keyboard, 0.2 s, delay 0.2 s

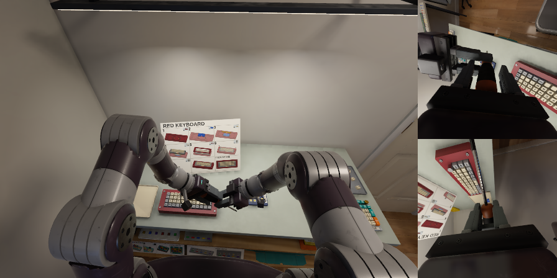R 39 694 343, -70 71 4, -7 -1 -100, 26. L 18 678 345, 71 70 -6, -70 71 5, 56. Base. Head 4 45. Camera 1765, 0 71 70, 100 0 0

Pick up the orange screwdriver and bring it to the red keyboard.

R> x10
